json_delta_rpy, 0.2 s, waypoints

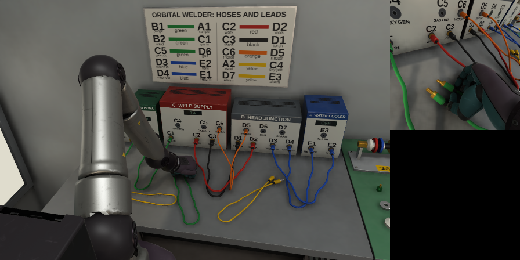R 623 21 -3, 33 24 -91, 61 -80 0, 7, tips 18 31 107, 18 62 107, 6 43 74, -10 40 66, -21 39 60. Base. Camera -269 -260 761, 83 21 -53, 21 -98 -5

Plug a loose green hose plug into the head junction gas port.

{"arm": {"position": {"x": 0.0, "y": 0.4, "z": -3.0}, "rotation": {"roll": 0.0, "pitch": 0.0, "yaw": 0.1}, "grip": 0.06, "thumb": {"thumb_x": 0.1, "thumb_y": 2.5, "thumb_z": 0.0}, "index": {"index_x": 0.5, "index_y": -2.1, "index_z": 0.5}, "middle": {"middle_x": 0.0, "middle_y": 0.1, "middle_z": 0.2}, "ring": {"ring_x": -0.8, "ring_y": 0.1, "ring_z": -0.5}, "little": {"little_x": 0.3, "little_y": 0.0, "little_z": 0.1}}, "base": {"forward": 0.1, "left": -0.1, "turn_left": 0.0}}
